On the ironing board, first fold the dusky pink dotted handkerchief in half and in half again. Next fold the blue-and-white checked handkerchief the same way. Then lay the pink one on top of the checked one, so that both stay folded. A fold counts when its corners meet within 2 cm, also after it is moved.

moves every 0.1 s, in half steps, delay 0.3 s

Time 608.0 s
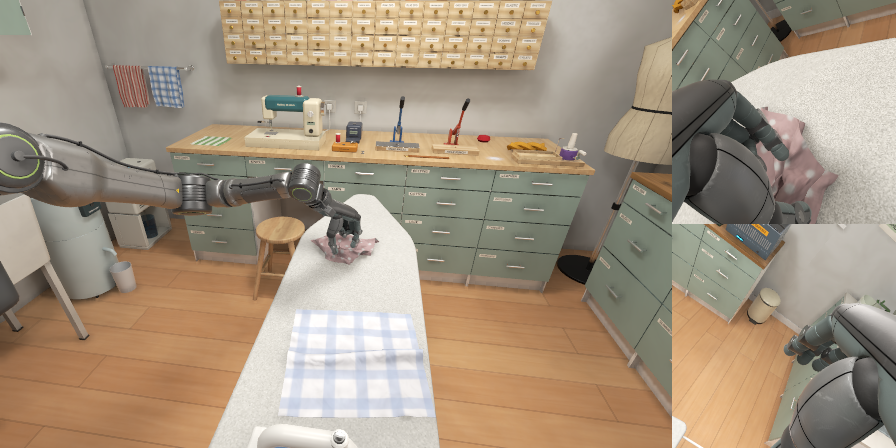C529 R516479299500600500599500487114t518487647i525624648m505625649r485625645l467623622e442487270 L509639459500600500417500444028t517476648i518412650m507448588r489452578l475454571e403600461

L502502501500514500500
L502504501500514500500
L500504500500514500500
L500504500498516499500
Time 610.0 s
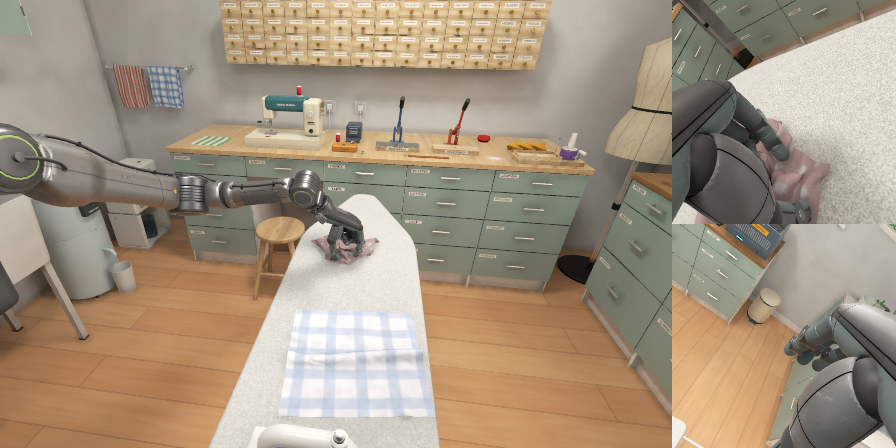C529 R516479299500600500599500487114t518487647i525624648m505625649r485625645l467623622e442487270 L511646460500600500406500466027t518475648i518413650m507448588r489452578l475454571e400601461

L495504498i500507500
Lt500495500i500508500
Lt500495500i500509499
L492506499t500495500i501510499
Lt500495500i501510499
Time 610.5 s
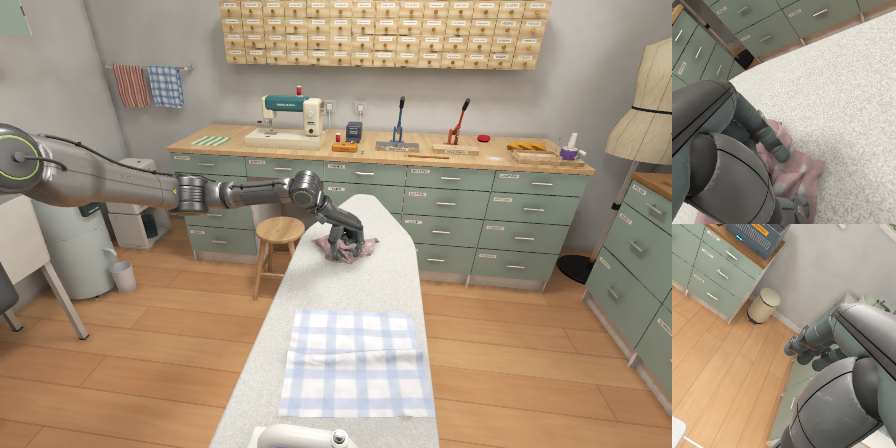C529 R516479299500600500599500487114t518487647i525624648m505625649r485625645l467623622e442487270 L511646460500600500406500466021t518470648i518415650m507448588r489452578l475454571e400601461

L492504499t500495499
Lt499495500i500507500
L492504499t499495500i500507500
L492506499t500496500i501508499
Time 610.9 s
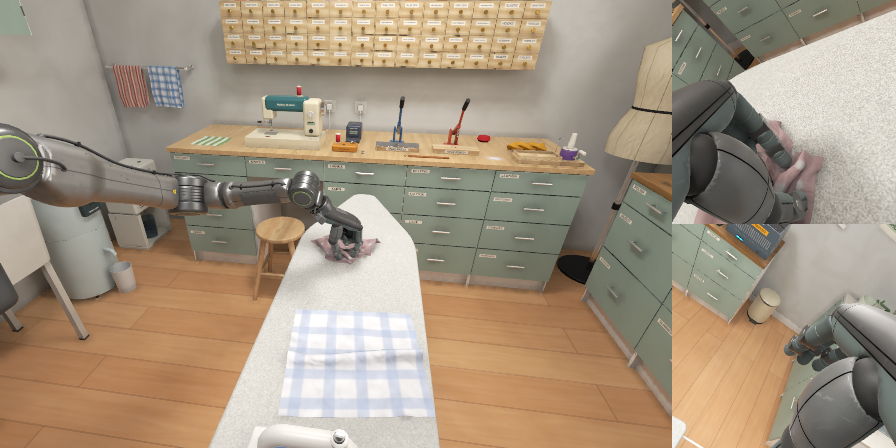C529 R516479299500600500599500487114t518487647i525624648m505625649r485625645l467623622e442487270 L510646460500600500406500466013t518466648i518423650m507448588r489452578l475454571e400601461

L490506498t500495500i501510499
Lt500495500i501510499
Lt500495500i501509499
L492506499t500494500i502510498
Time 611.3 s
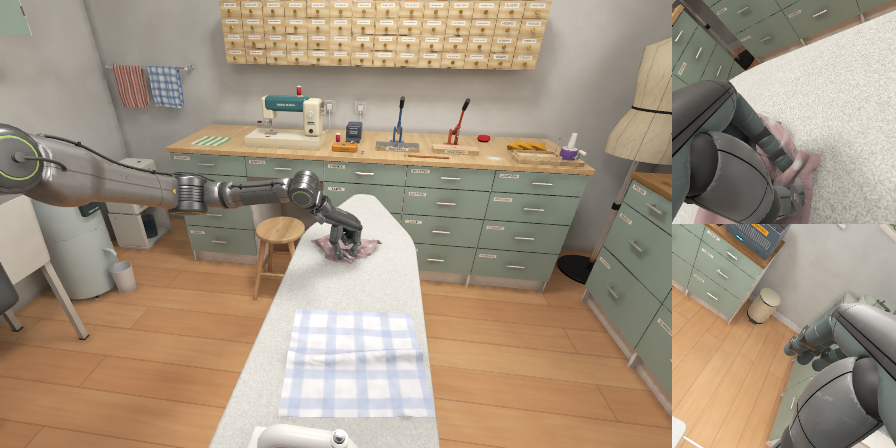C529 R516479299500600500599500487114t518487647i525624648m505625649r485625645l467623622e442487270 L510646460501600500406501466005t518460648i518427651m507448588r489452578l475454571e400601461

Lt500494500i502510498
Lt500494499i501508498
Li500506498
Lt501490497i502512496m500500498r500499498l500500498
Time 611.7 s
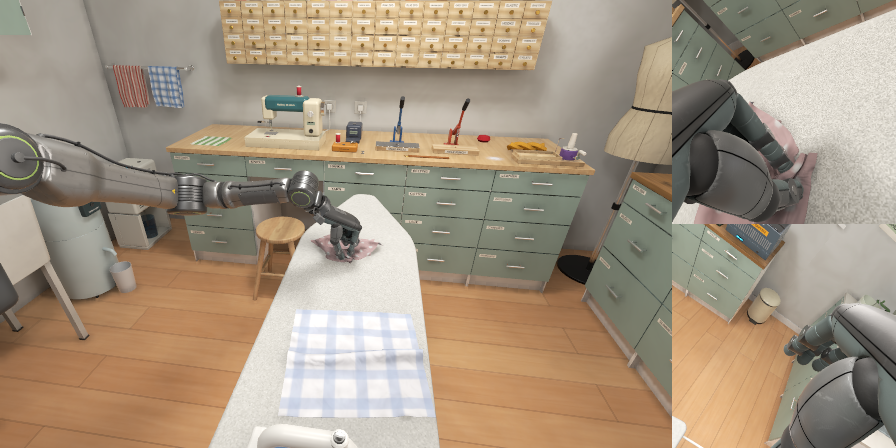C529 R516479299500600500599500487114t518487647i525624648m505625649r485625645l467623622e442487270 L510646460501600500406501466000t518454649i519434650m507448588r489452578l475454571e399601461

L494504499t501485495i503517494m500500496r500500496l501500497
L494500499t501484494i503519493
L496492500m500500496r500500497l501499497
L497478507m500500496r500500497l501499497
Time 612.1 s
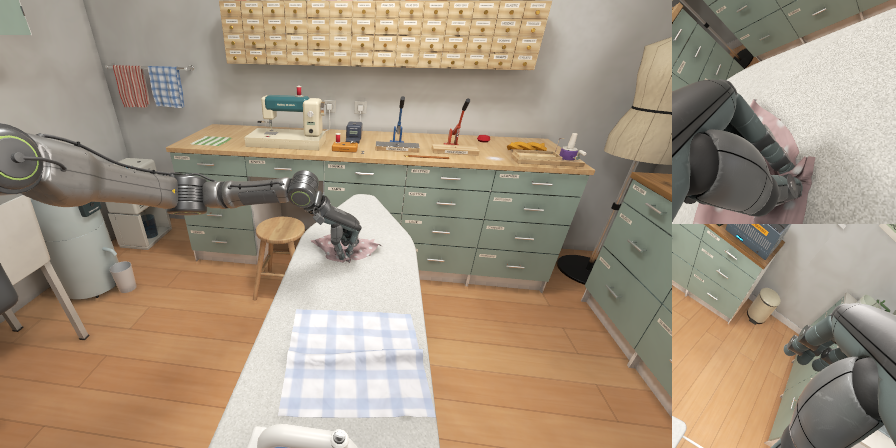C529 R516479299500600500599500487114t518487647i525624648m505625649r485625645l467623622e442487270 L509646460500600500406500466000t518452649i519435650m507448587r489452577l475454570e399601462

L498462514m500500496r499500497l500499497
L500448520i503518494m500500496r499500497l500500497
L500446520m500500496r500499497l500500497
L500460515m500500497r500499497l500499497
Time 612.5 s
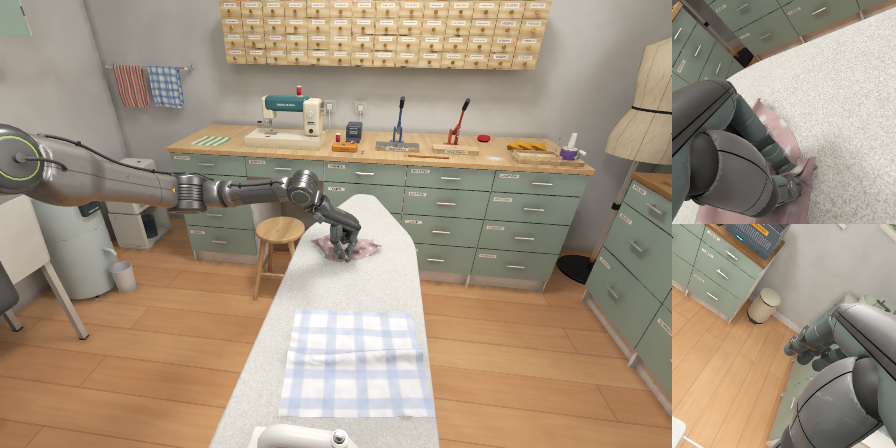C529 R516479300500600500599500487114t518487647i525624648m505625649r485625645l467623622e442487270 L509645460500600500406500465000t518452648i519436650m507448582r489452573l475453566e399600462

Lm500499497r500499497
L499490502r500499498
Lm500499498r500498499l500499499
Lr499498499
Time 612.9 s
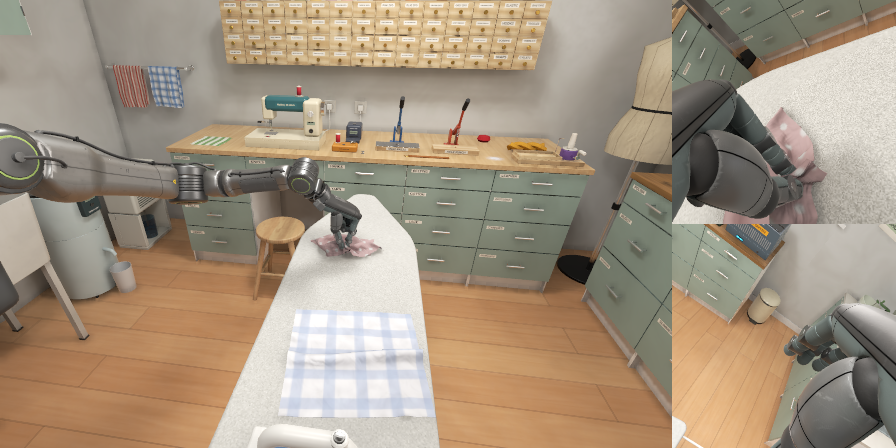C529 R516478299500600500599500487114t518487647i525624648m505625649r485625645l467623622e442487270 L509638463500600500406500465000t518454649i519437650m507448577r488451569l474452562e399594465

hold
L495494498498502499500
L483488495491508496500r500499499
L468482493483516495500
L455474489473524492500
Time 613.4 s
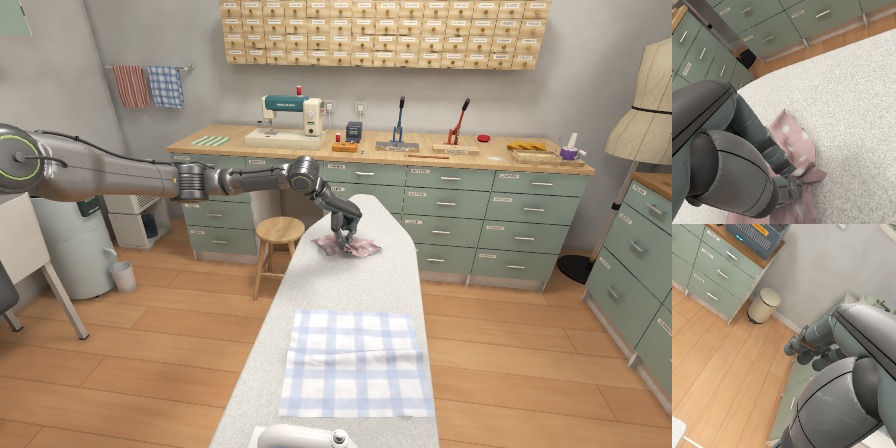C529 R516479299500600500599500487114t518487647i525624648m505625649r485625645l467623622e442487270 L510638464500600500406500466000t518454649i519437650m507447575r488449567l474451561e400594465

L447470487468528493500
L444468488464528493500
L445470491462528492500
L447474496459526495500
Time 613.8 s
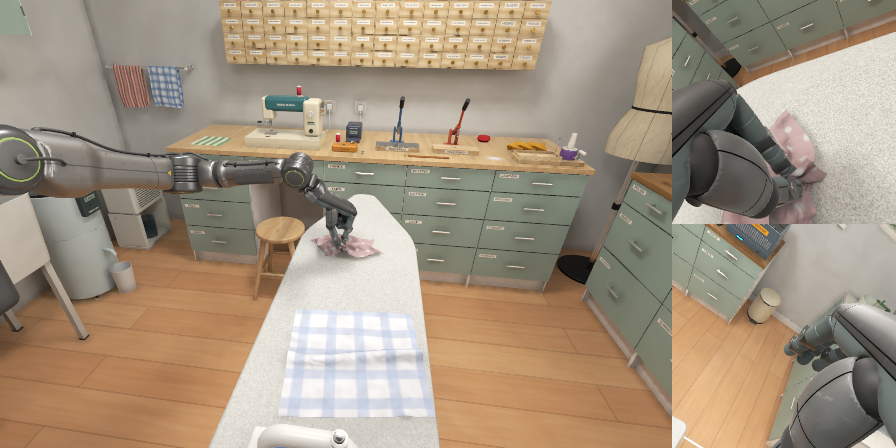C529 R516479299500600500599500487114t518487647i525624648m505625649r485625645l467623622e442487270 L506636462502600491403499474000t518454649i519437650m507447575r488449566l474451561e395589469

L450478504459524495500
L452480509458520497500
L454482515457520498500
L455484513459518499500
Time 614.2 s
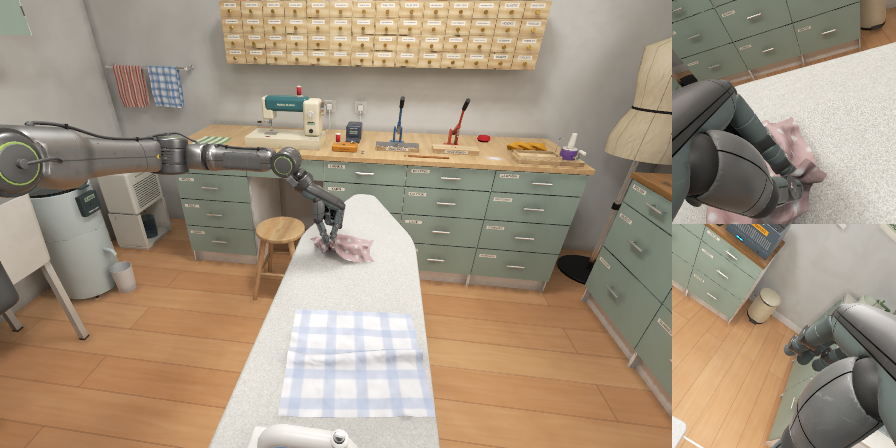C529 R516479299500600500599500487114t518487647i525624648m505625649r485625645l467623622e442487270 L497632460502596471401499489000t518454649i519437650m507447575r488449566l474451561e385577476

L459484513461518498500
L471486507473514497500
L481490503484508497500
hold
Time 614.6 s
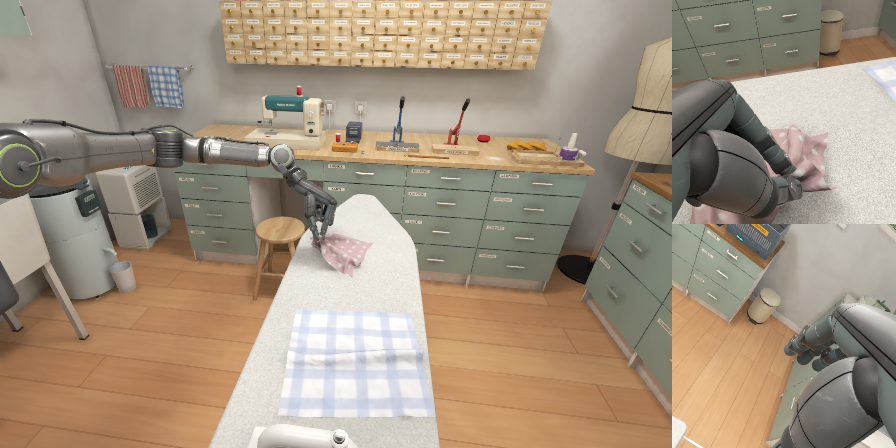C529 R516479299500600500599500487114t518487647i525624648m505625649r485625645l467623622e442487270 L490629461499587451400499500000t518454649i519437650m507447575r488449566l474451561e381572478

hold
hold
hold
hold
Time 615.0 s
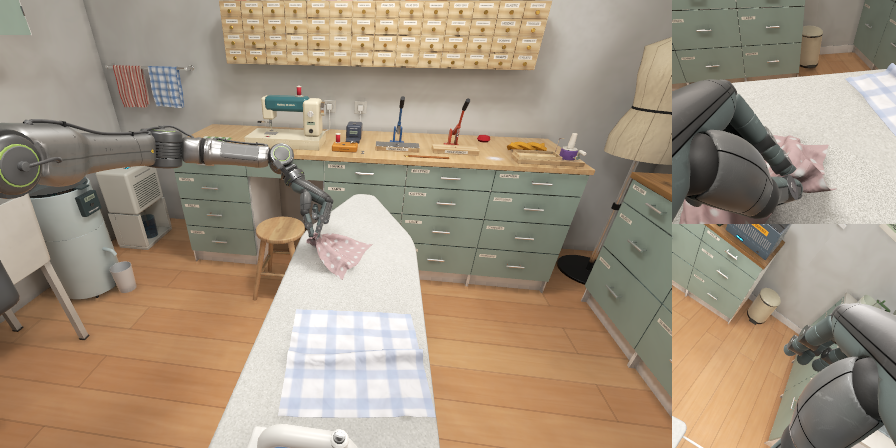C529 R516479299500600500599500487114t518487647i525624648m505625649r485625645l467623622e443487270 L488628461498582443400500504000t518454649i519437650m507447575r488449566l474451561e381572478

L496494505487492501500
L494492513474486499500
L493492521464478497500
L493490525460476496500
L493490525458474497500
L493492525458474497500
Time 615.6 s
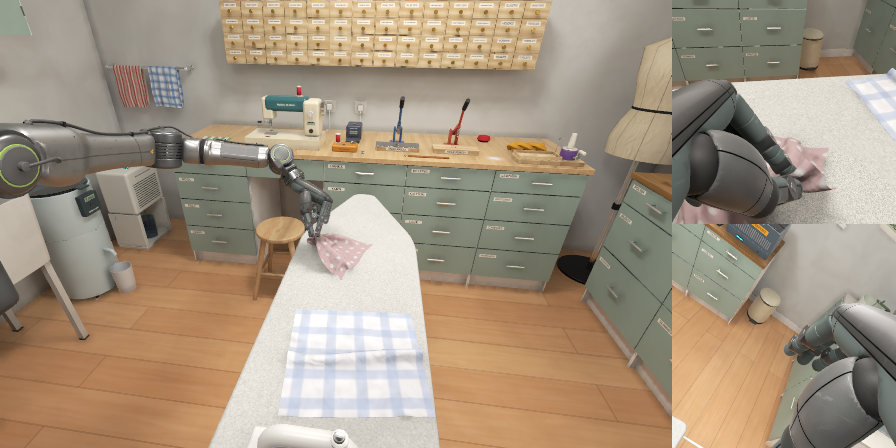C529 R516479299500600500599500487114t518487647i525624648m505625649r485625645l467623622e443487270 L488627462499579439400500502000t518454649i519437650m507447575r488449566l474451561e380573478

L492496527458476497500
L493500530462476496500t502482494
L493510536468482499500
L492518542476486500500
